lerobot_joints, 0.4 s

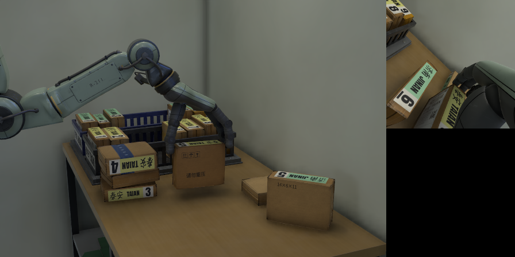R joints 16 5 112 -3 -79 -11, 576 -150 129, -2 -17 -98, 99 -15 1, 115, tips 20 -14 146, 27 132 145, 5 130 149, -16 126 145. Torso joints 678. Base. Camera -22 -1221 521, 46 84 -27, 88 -48 -1
{"j1.pos": 16.4, "j2.pos": 4.7, "j3.pos": 112.4, "j4.pos": -3.4, "j5.pos": -78.6, "j6.pos": -11.3, "grip.pos": 100, "thumb_x.pos": 20.5, "thumb_y.pos": -13.8, "thumb_z.pos": 145.9, "index_x.pos": 27.4, "index_y.pos": 131.5, "index_z.pos": 144.5, "middle_x.pos": 5.0, "middle_y.pos": 129.8, "middle_z.pos": 148.6, "ring_x.pos": -15.8, "ring_y.pos": 126.2, "ring_z.pos": 145.2, "t1.pos": 677.8, "forward.pos": 0.0, "left.pos": 0.0, "turn_left.pos": 0.0}

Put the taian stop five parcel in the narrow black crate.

{"j1.pos": 15.9, "j2.pos": 9.8, "j3.pos": 121.0, "j4.pos": -2.0, "j5.pos": -92.0, "j6.pos": -13.6, "grip.pos": 96, "thumb_x.pos": 18.3, "thumb_y.pos": -4.3, "thumb_z.pos": 147.7, "index_x.pos": 27.4, "index_y.pos": 124.3, "index_z.pos": 147.0, "middle_x.pos": 5.1, "middle_y.pos": 118.5, "middle_z.pos": 150.3, "ring_x.pos": -15.8, "ring_y.pos": 126.2, "ring_z.pos": 145.1, "t1.pos": 677.9, "forward.pos": 0.0, "left.pos": 0.0, "turn_left.pos": 0.0}
